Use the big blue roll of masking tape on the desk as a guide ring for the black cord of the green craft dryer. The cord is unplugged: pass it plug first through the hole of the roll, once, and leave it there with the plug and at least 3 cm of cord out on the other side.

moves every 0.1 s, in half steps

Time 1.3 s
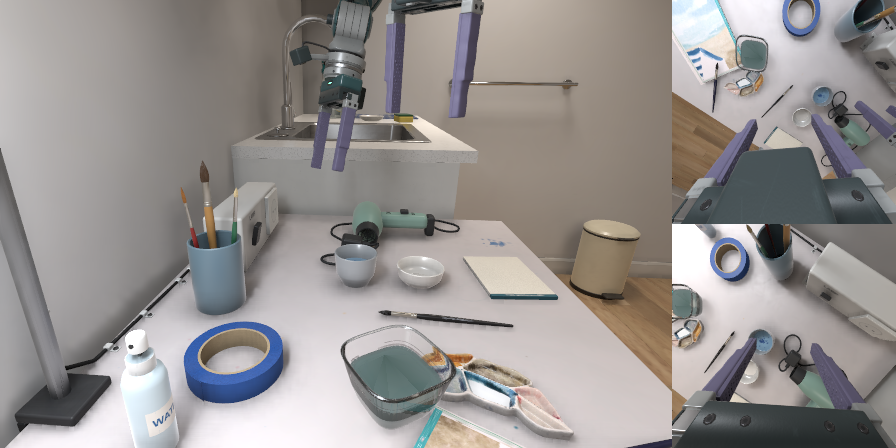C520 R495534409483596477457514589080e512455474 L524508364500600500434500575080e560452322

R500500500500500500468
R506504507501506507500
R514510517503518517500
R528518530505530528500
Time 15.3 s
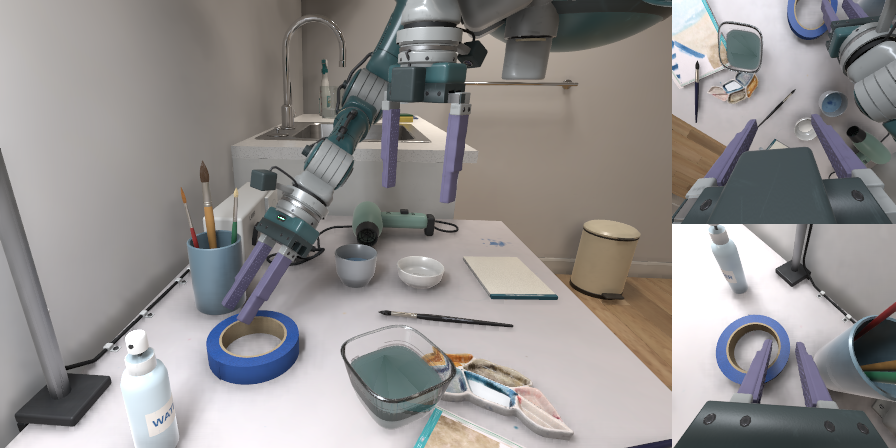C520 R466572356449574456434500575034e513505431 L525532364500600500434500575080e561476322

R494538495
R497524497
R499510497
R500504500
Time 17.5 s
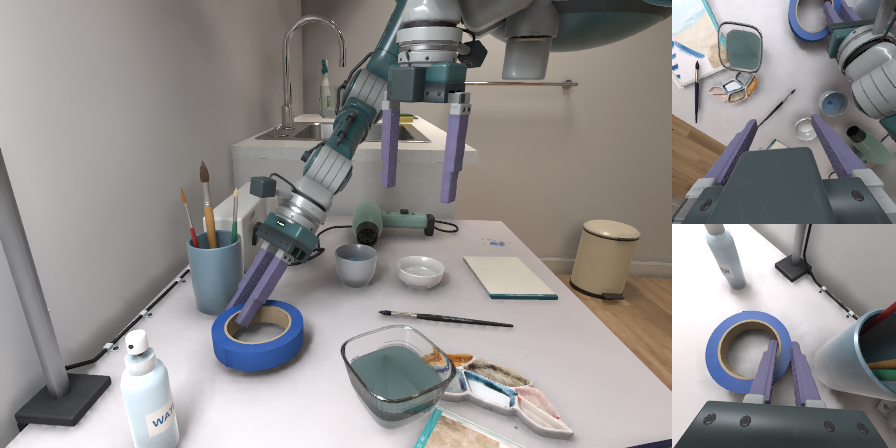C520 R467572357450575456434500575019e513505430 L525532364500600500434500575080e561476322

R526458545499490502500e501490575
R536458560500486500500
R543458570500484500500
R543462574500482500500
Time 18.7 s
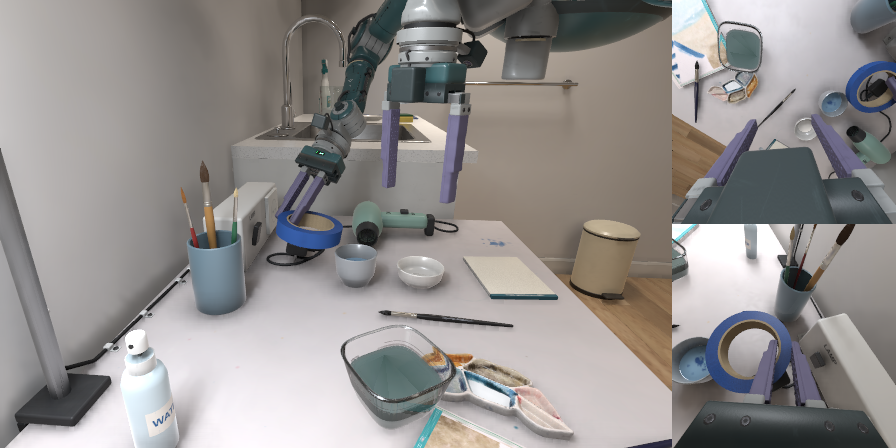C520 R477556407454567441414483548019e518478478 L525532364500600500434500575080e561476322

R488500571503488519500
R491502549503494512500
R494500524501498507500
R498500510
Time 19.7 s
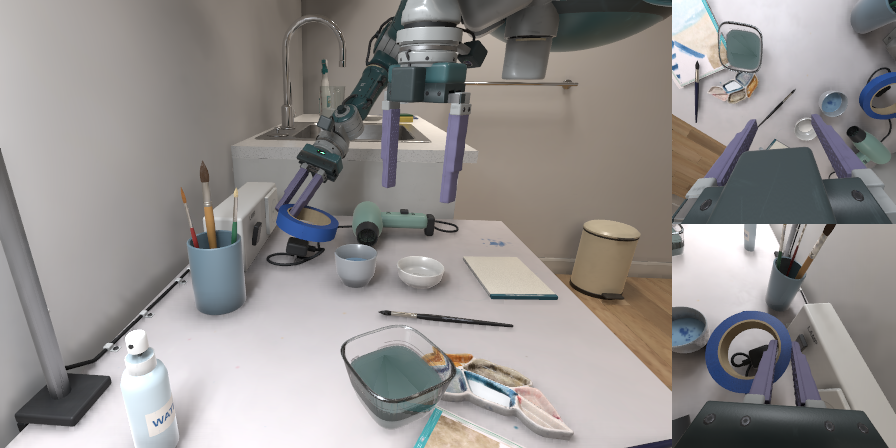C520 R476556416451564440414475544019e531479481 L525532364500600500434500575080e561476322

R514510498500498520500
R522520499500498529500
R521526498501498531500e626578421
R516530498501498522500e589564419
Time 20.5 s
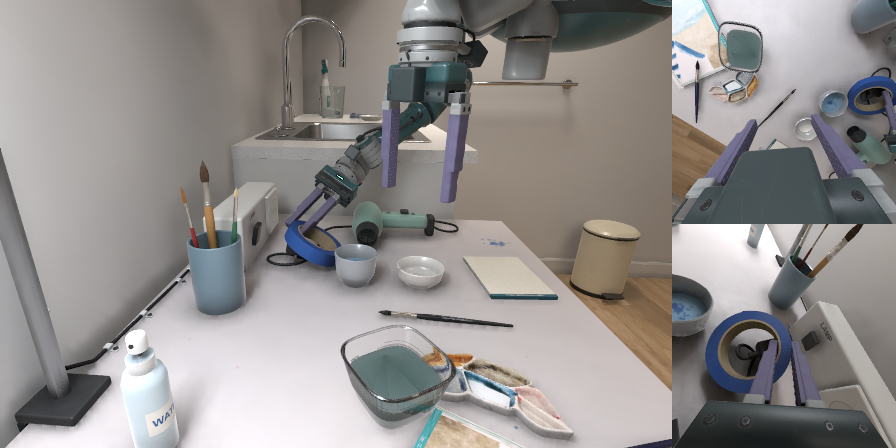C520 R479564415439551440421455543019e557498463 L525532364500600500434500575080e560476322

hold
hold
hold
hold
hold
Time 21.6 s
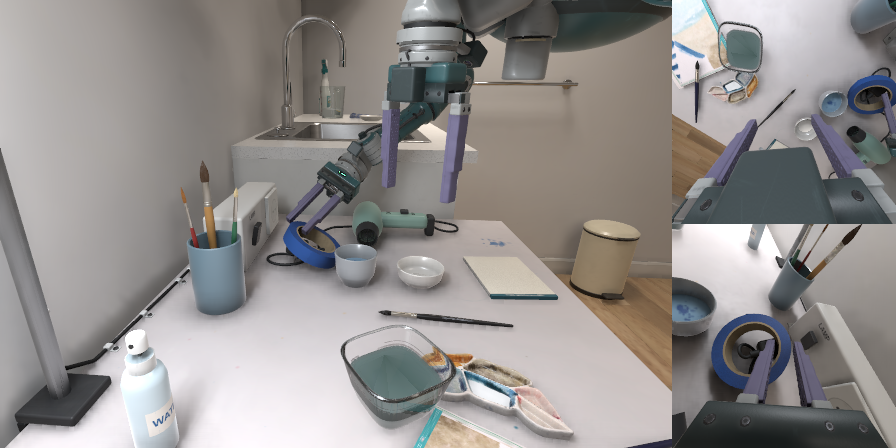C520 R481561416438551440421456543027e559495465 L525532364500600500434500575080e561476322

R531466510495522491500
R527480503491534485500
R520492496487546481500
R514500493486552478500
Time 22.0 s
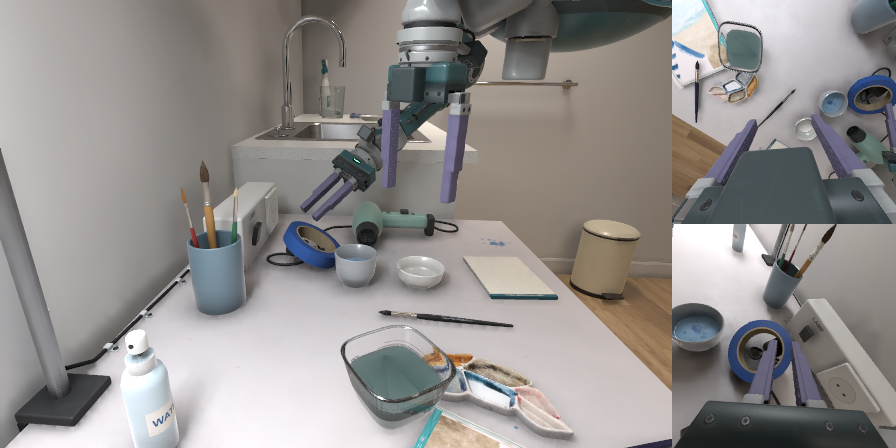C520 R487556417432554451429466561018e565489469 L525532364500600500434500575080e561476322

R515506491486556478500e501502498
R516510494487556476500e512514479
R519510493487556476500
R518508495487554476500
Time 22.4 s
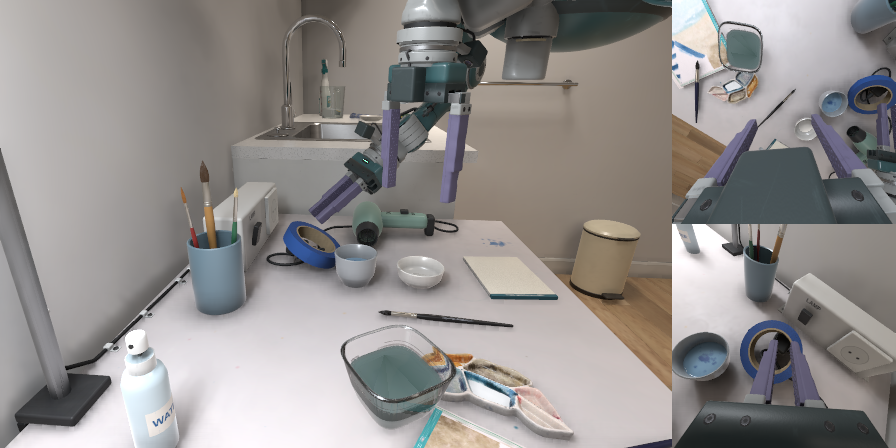C520 R490558416426562473454483587018e566491466 L525532364500600500434500575080e560476322

R517508492487554476500
R519510493487552476500
R517512492488548479500
R516514494490542482500
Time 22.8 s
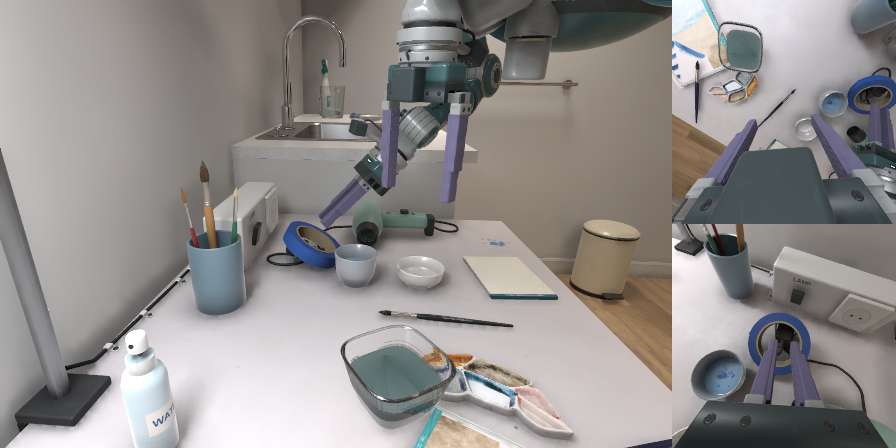C520 R494560414431572493486496599018e571495455 L525532364500600500434500575080e560476322

R511512496492530488500
R508512497496516494500
R502508501499506497500
hold
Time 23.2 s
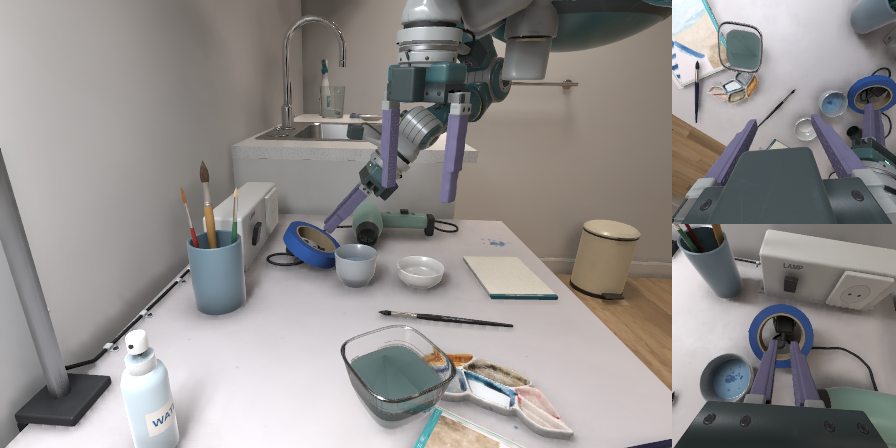C520 R495562414434576500500500600018e573498449 L525532364500600500434500575080e560476322

hold
hold
R495510502
R487522501
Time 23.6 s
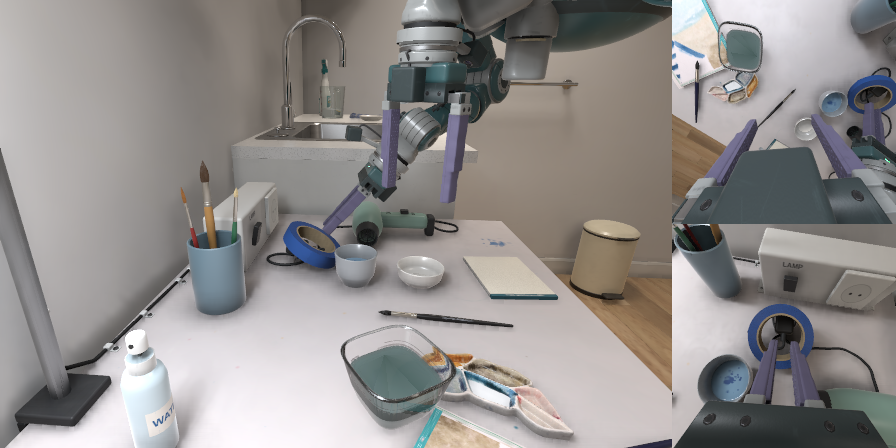C520 R494563414435576500500500600018e572498449 L525532364500600500434500575080e561476322

R478536499500498500500
R474542499
R475540502
R478532501
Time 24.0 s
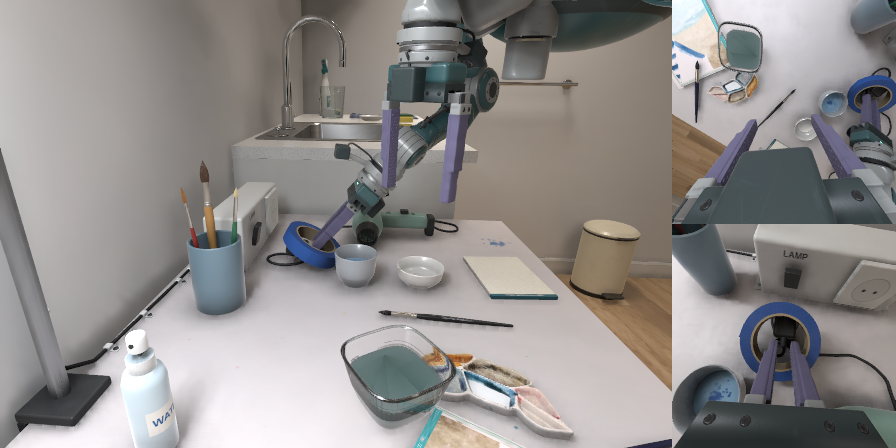C520 R489571414434576500499500600018e567502448 L525532364500600500434500575080e561476322

R485524500
R490514498500500500482
R496506500
hold
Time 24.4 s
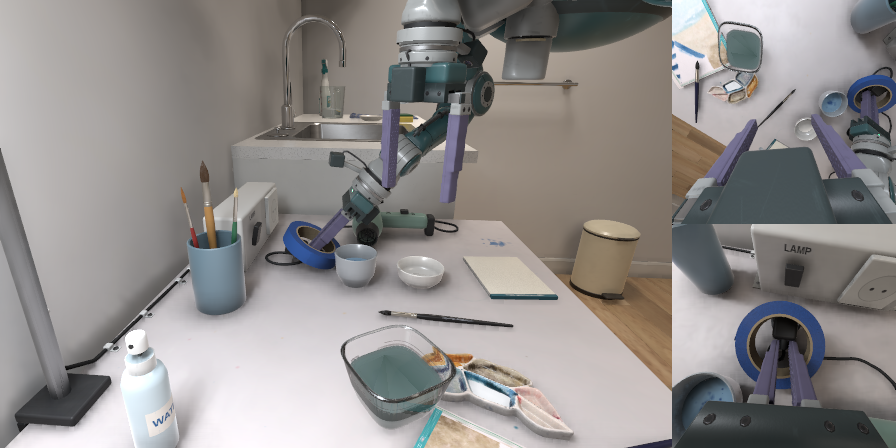C520 R488574414434576500499500600011e564503447 L525532364500600500434500575080e561476322

hold
hold
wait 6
R500498500500500491500
R500494500500500480500
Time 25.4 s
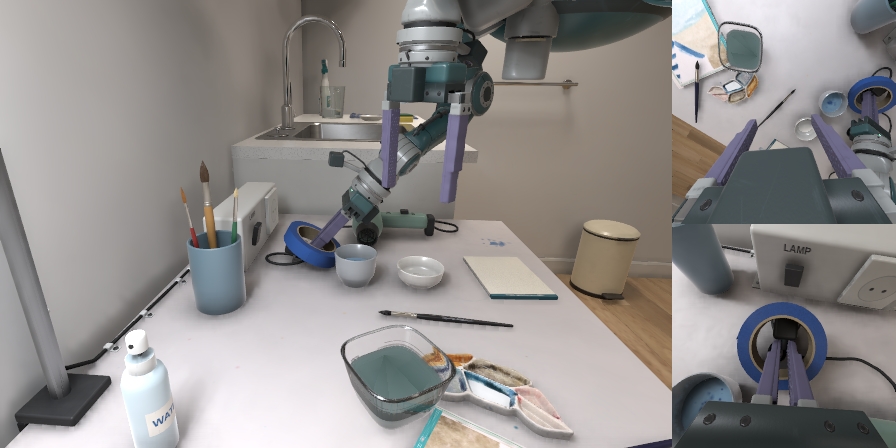C520 R488574414436577500499500600009e563504448 L525532364500600500434500575080e561476322

R499490502500500467500
R500484500500500456500
R502480501501500450500e433516507
R506476501501498450500e434514496
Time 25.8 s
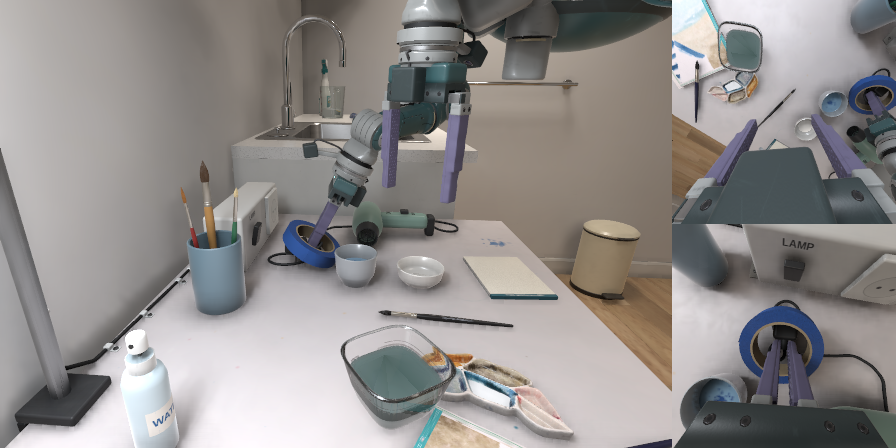C520 R488571414459591500499500600009e552506451 L525532364500600500434500575080e561476322

R513476501500500456500
R518476504500500467500
R524476504
R527478508499500502500
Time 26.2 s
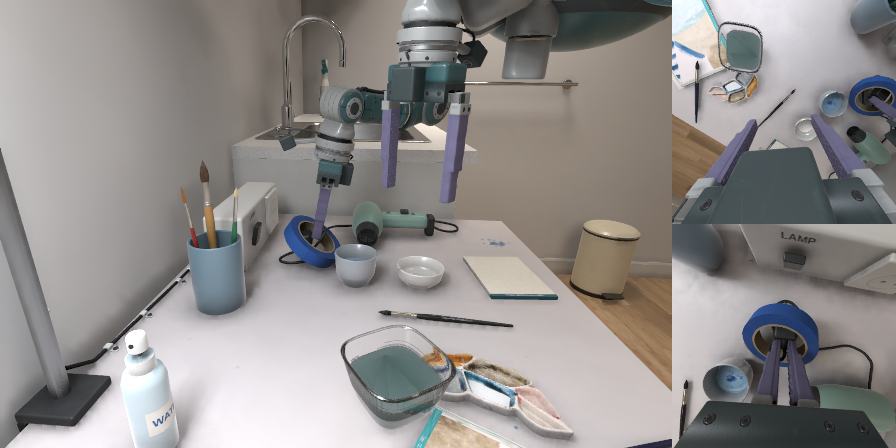C520 R491566415482598500499500600009e545507451 L524532364500600500434500575080e561476322

R526482510501500518500
R521486512500500529500
R513490510501500527500
R507492508500500520500
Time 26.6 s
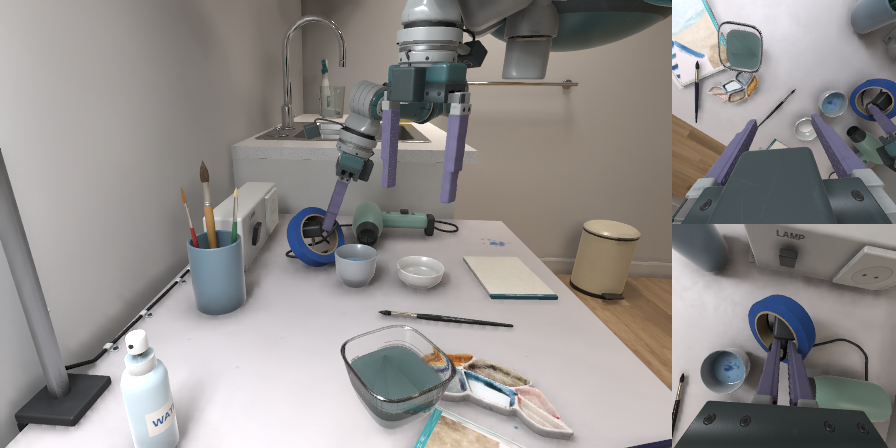C520 R495563417467595500499500600009e555503455 L525532364500600500434500575080e561476322

R501496503500500511500
R499498502
R499500502499500502500
hold
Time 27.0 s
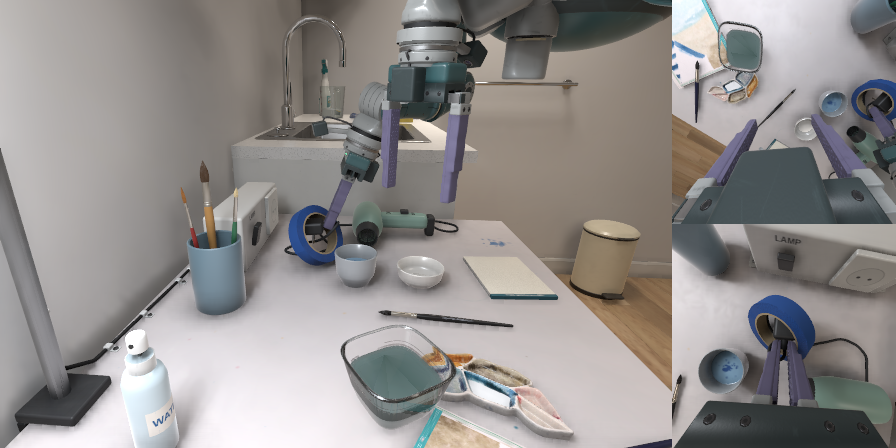C520 R496562417463593499499500600009e557502456 L525532364500600500434500575080e561476322

hold
hold
R494502499507504494500
R487504499513506486500
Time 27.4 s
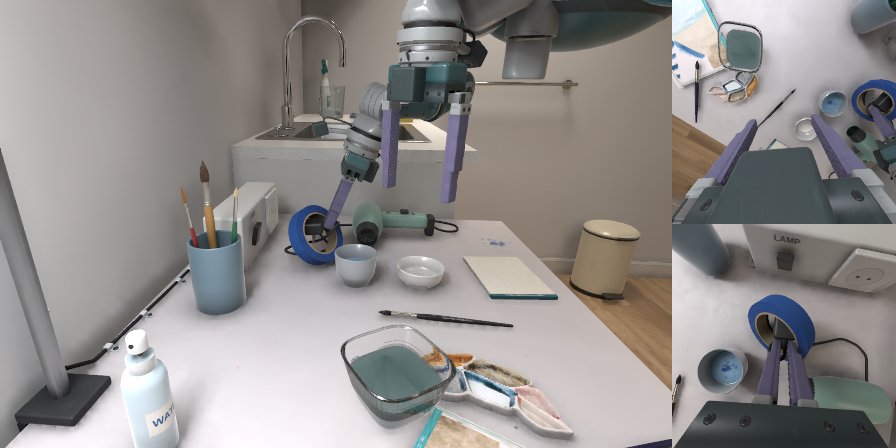C520 R495563418464593501499499600009e557502456 L525532364500600500434500575080e561476322

R477506496521510477500
R471508496528512471500e417542425
R469506495530514467500e409534415
R474502495526514468500
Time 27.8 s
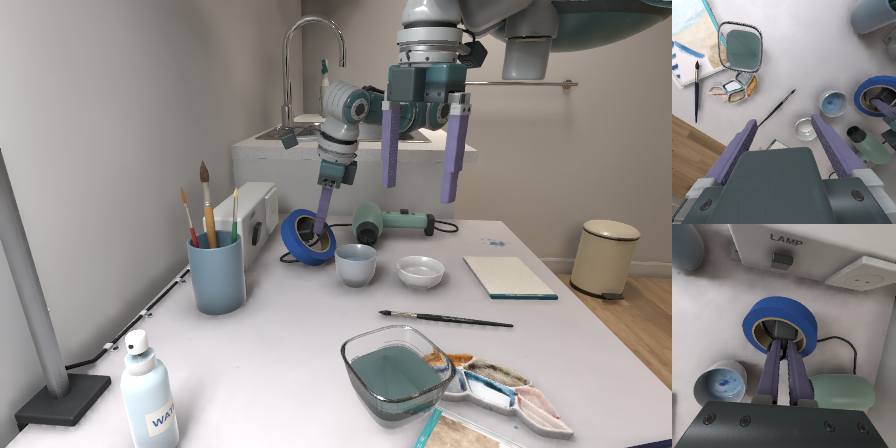C520 R490564417483597520505481598009e542510442 L525532364500600500434500575080e561476322

R488496497514518473500
R506490496500522480500
R523486497483524490500
R530484496474524495500
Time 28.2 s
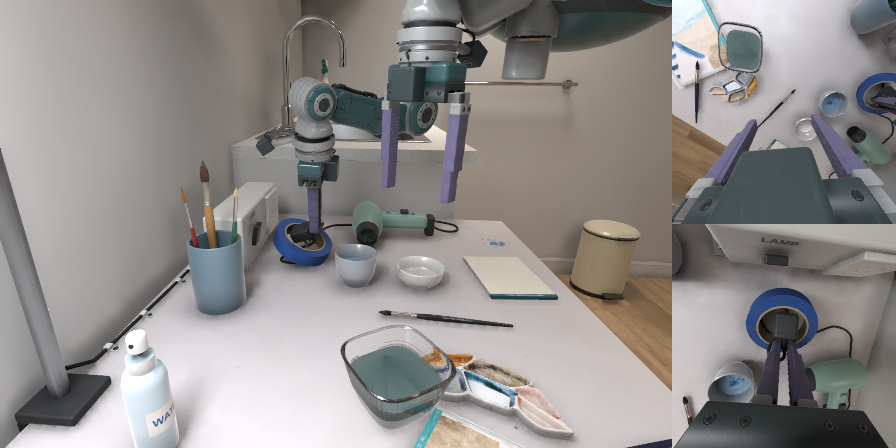C520 R491563416500598522516478596009e535511436 L524532364500600500434500575080e561476322

R527486499477520498500
R519490497486514498500
R510496498492508499500
R504498500
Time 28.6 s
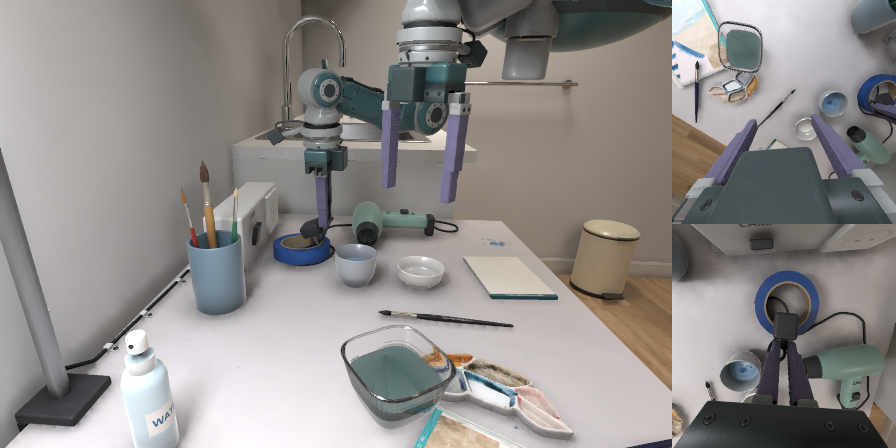C520 R495561416503599510526490596009e540511437 L525532364500600500434500575080e561476322

hold
hold
R500500500
hold
hold
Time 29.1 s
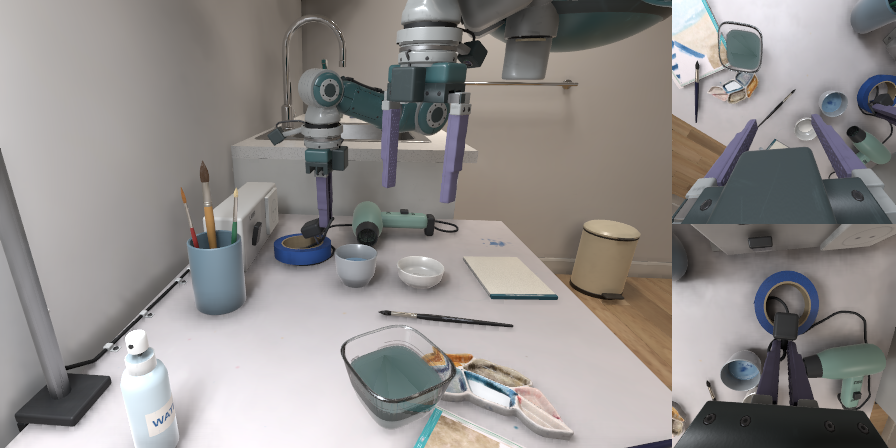C520 R495561416503600509526490596009e540511437 L525532364500600500434500575080e561476322

R498502504499498508500
R497504507498494519500
R494506513499490532500
R493508516500488544500e576480541
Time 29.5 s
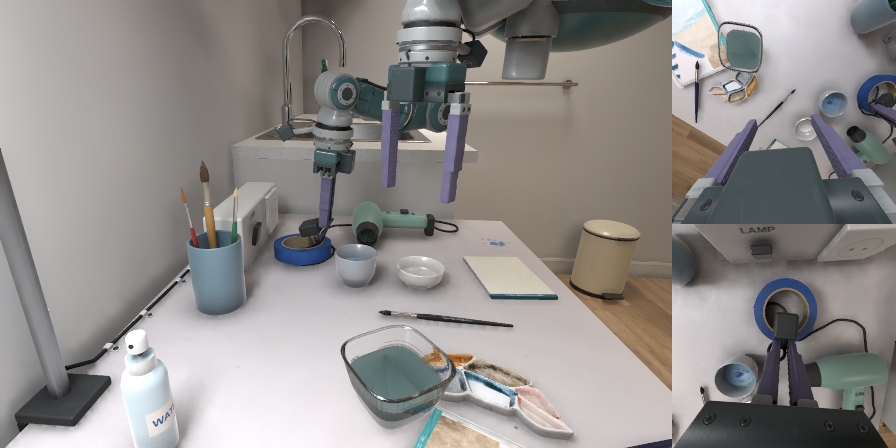C520 R494562417487599508523495597009e546510441 L524532364500600500434500575080e561476322

R492508518500486548500e584472547
R494506519499484546500e580464547
R495504526502482538500
R498502534507482527500
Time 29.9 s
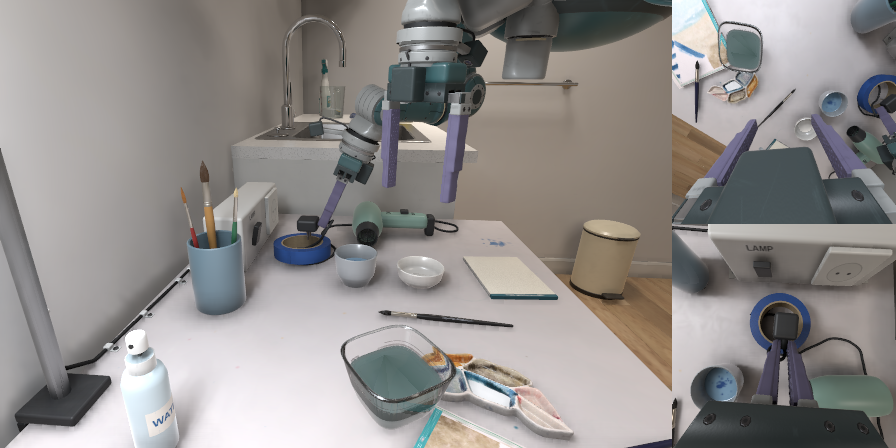C520 R493563422459591506513499599009e561503450 L525532364500600500434500575080e561476322

R503502543517482512500
R505502548522482499500
R506502551528484491500
R508502550529486489500
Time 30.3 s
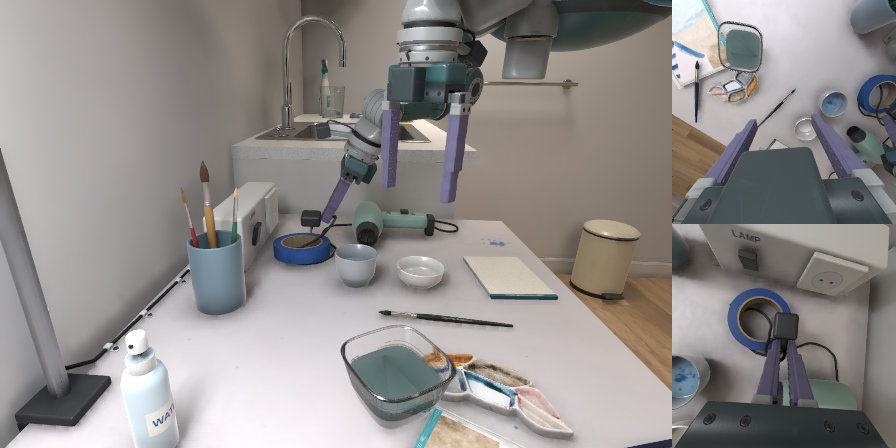C520 R494564432458589515500483599009e562500457 L525532364500600500434500575080e561476322

R507502538524490491500
R506502527517494492500
R502500514511496496500
R500500504
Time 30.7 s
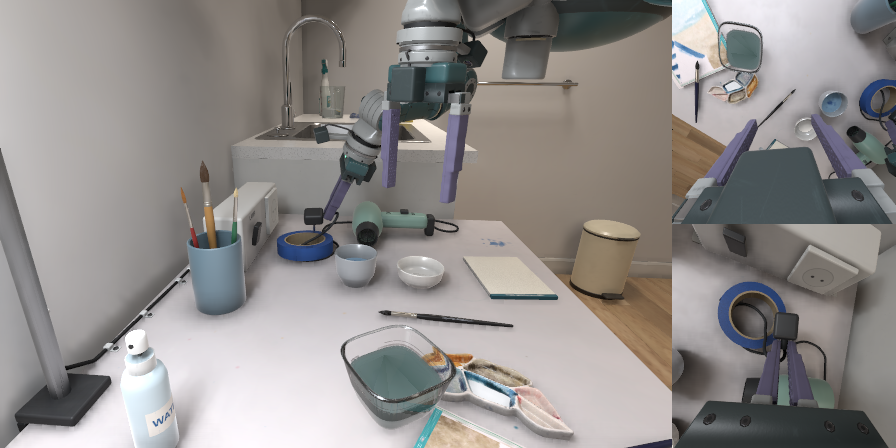C520 R495564436461589523495473596009e559500459 L525532364500600500434500575080e561476322

hold
hold
hold
R500500500504506500500
R502500501510514498500
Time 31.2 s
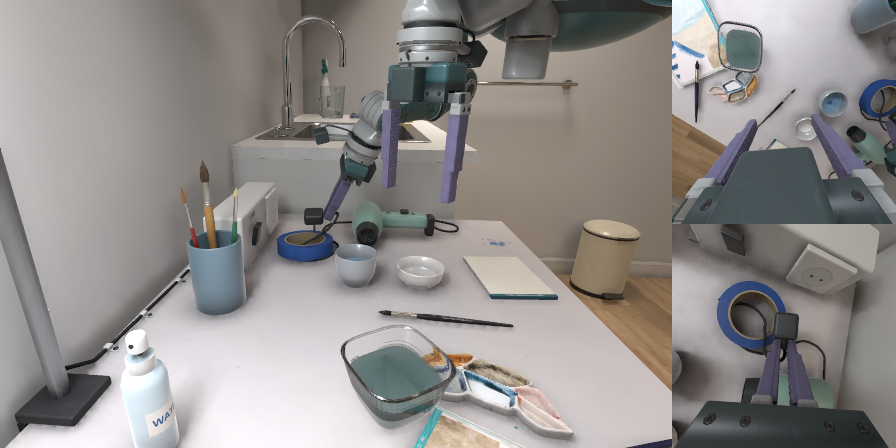C520 R495564436462589526497471596009e559500458 L525532364500600500434500575080e561476322

R502500501515524496500
R502502501520532496500
R503502499522534495500
R503500499522532495500
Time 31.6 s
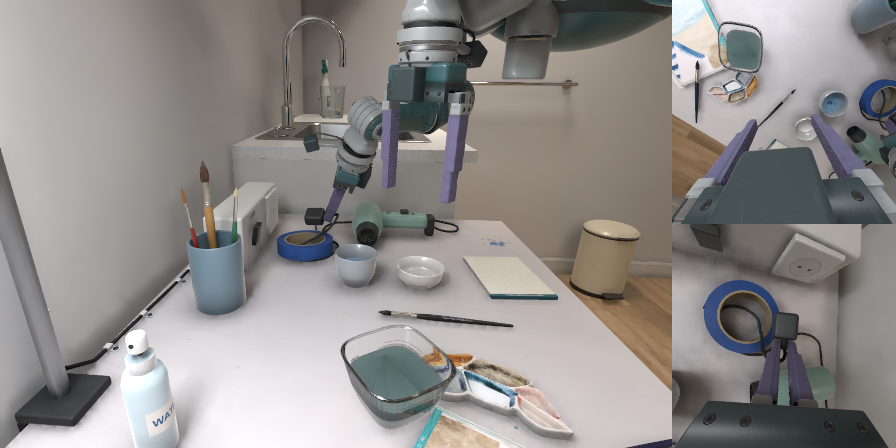C520 R495564436472585544515458590009e555506447 L525532364500600500434500575080e561476322

R504498500517524497500
R503498499510516498500
Re497506481
R499500502503502499500
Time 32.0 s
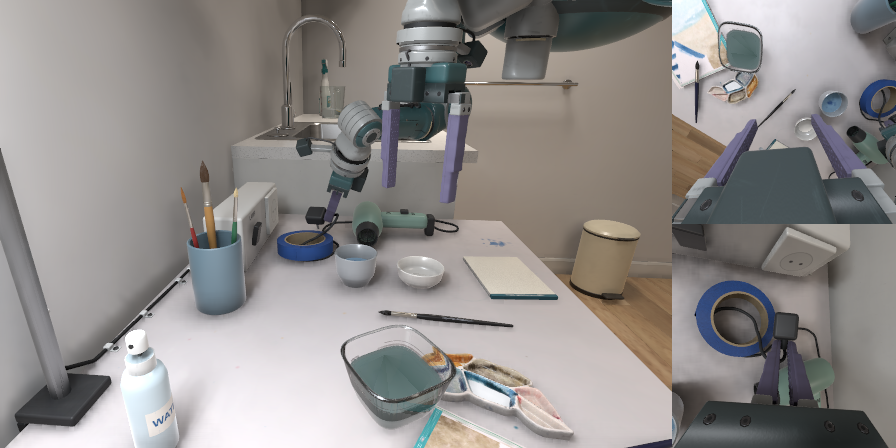C520 R496564436478583552523453585009e552509440 L524532364500600500434500575080e561476322

hold
hold
hold
R501504503492500503500
R502508505482498505500
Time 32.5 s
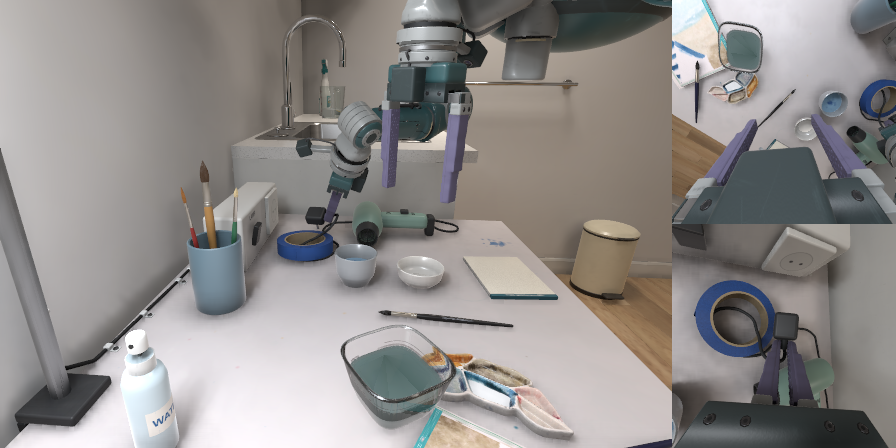C520 R496564436478583551523454585009e552509440 L524532364500600500434500575080e561476322

R504514511471496511500
R504518511462496511500
R504518511457496513500
R502514510455494513500
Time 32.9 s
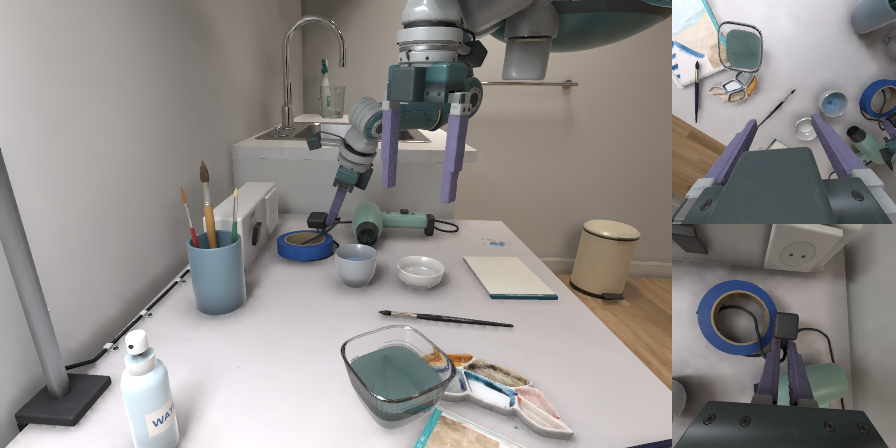C520 R497568438470591529524477594009e560504451 L525532364500600500434500575080e561476322

R503512508457494512500
R503510508462496511500
R502508505470498508500
R502504505480498506500
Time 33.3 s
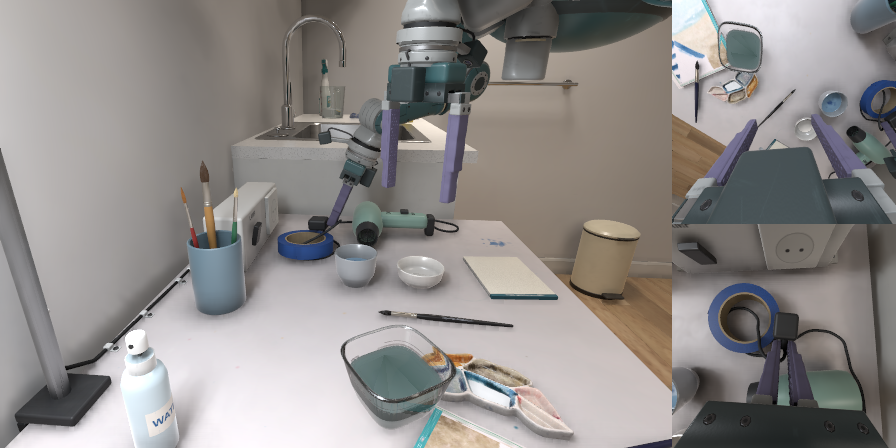C520 R497570440463593504521505598009e566495461 L525532364500600500434500575080e561476322

R501502503490498502500
R500502500496500500510
R500500500500500500508
hold
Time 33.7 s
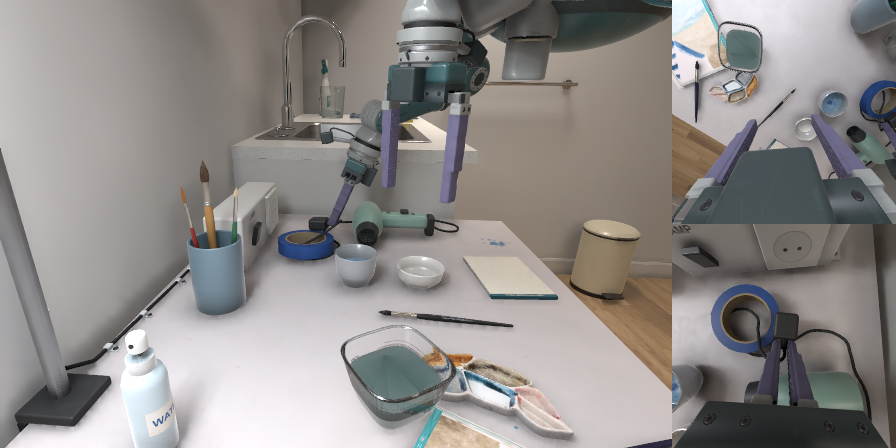C520 R497570440462592499521510597009e566493464 L525532364500600500434500575080e561476322

hold
hold
hold
hold
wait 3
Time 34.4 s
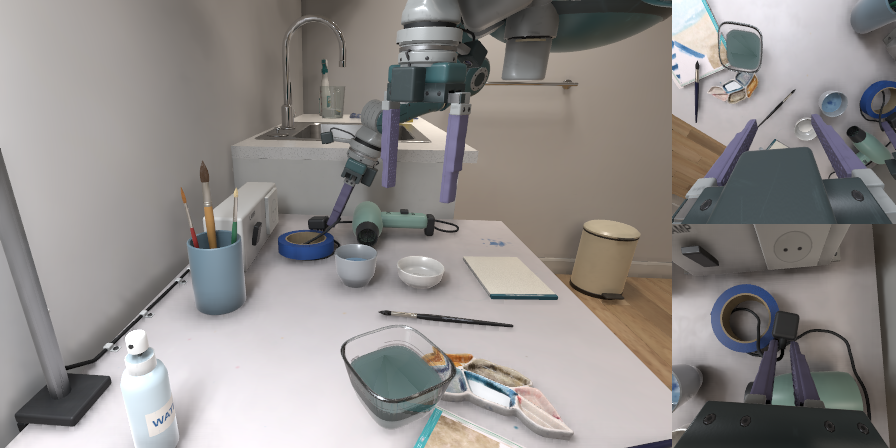C520 R497570440462592499520509597017e566493463 L525532364500600500434500575080e560476322

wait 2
R500496500
R501490498e506498496
R503480499e509494500
R503472497e510492502
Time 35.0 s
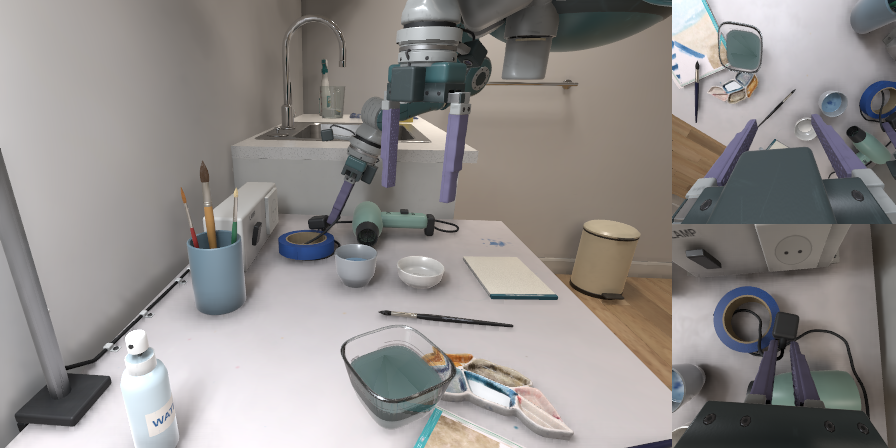C520 R497568440462592499520509597017e567493463 L524532364500600500434500575080e561476322

R500458500503500503500e514490504
R491446500507500510500e516490498
R479436502513500519500e520494489
R471432502517500525500e522498481
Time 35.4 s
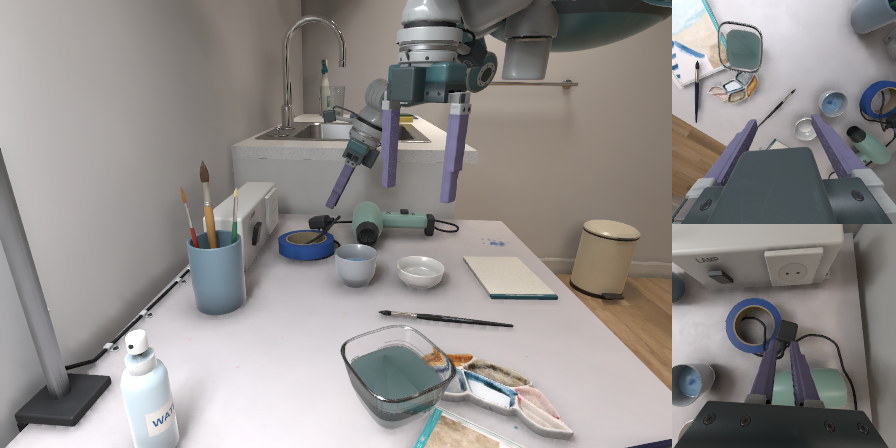C520 R496558440456590503520506598017e570491463 L525532364500600500434500575080e561476322

R473444501516500523500e518502480
R479462502510500516500e512504483
R488482501505500509500e506502492
R494492499503500503500
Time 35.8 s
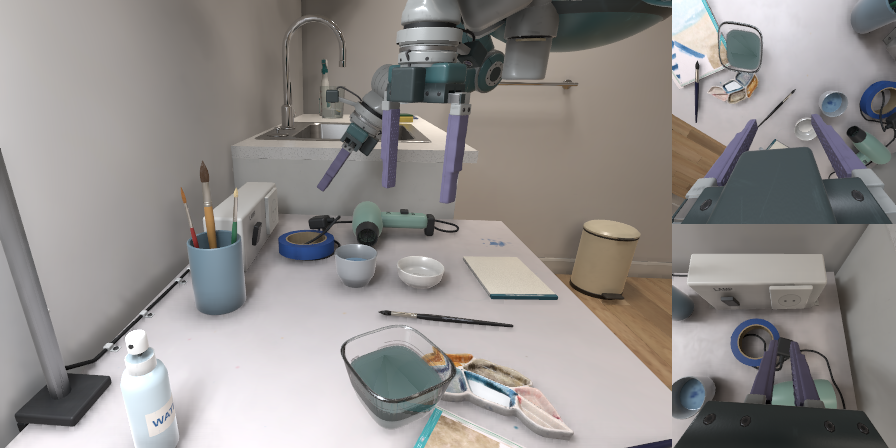C520 R492549440446583510520501598017e573491460 L525532364500600500434500575080e561476322

R498498499
hold
hold
hold
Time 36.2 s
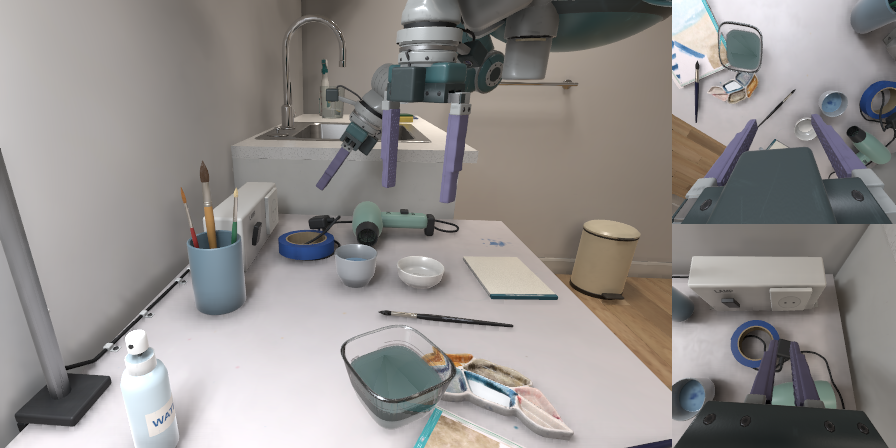C520 R491549440445583511519500598017e573491460 L525532364500600500434500575080e561476322

hold
hold
hold
hold
